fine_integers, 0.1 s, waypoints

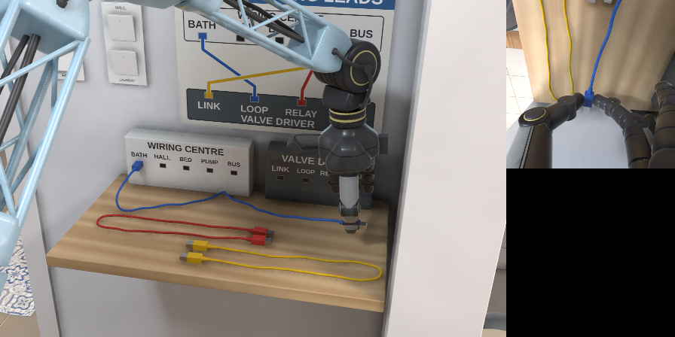R 710 -343 75, 2 -10 -99, 100 8 1, 11, tips 0 -22 175, 30 106 171, 0 13 178, -30 106 171. Camera -244 -392 626, 87 21 -44, 24 -97 1
70970,-34279,7456,20766,22443,-979,1091,0,-2170,17550,3034,10608,17069,0,1251,17754,-3034,10576,17129

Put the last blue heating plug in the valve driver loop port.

71271,-33352,11019,18521,24253,-843,0,0,-1345,17286,3034,9895,17514,0,-61,17239,-3034,10235,17301
